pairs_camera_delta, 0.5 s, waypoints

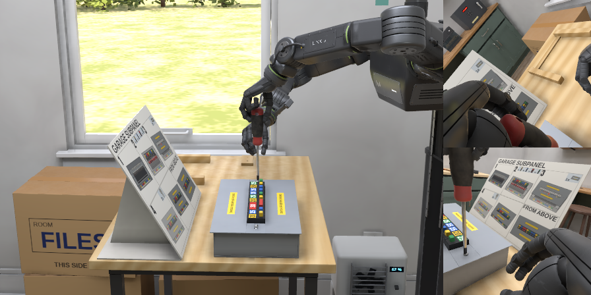R 106 10 1794, 12 93 -34, -90 -4 -44, 18, tips 13 24 104, 20 54 105, 5 55 105, -8 34 56, -18 33 50. L 95 -78 1629, 2 96 27, 92 9 -39, 26, tips 12 -20 104, 20 -58 105, 5 -58 105, -8 -36 47, -18 -35 43. Base. Camera 619, -1 -96 -27

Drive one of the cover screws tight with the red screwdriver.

R: position x=-1 y=+0 z=+0 grip=+1 thumb thumb_x=+0 thumb_y=+0 thumb_z=+0 index index_x=+0 index_y=+0 index_z=+0 ring ring_x=+0 ring_y=+0 ring_z=+0 little little_x=+0 little_y=+0 little_z=+0 | L: position x=-5 y=+1 z=+2 rotation rx=+1.1 ry=+51.2 rz=+15.1 grip=-15 thumb thumb_x=+2 thumb_y=-20 thumb_z=-6 index index_x=-1 index_y=+8 index_z=-2 middle middle_x=+1 middle_y=+10 middle_z=-3 ring ring_x=+0 ring_y=+2 ring_z=+0 little little_x=+1 little_y=+1 little_z=+1 | base forward=+0 left=+0 turn_left=+0.0
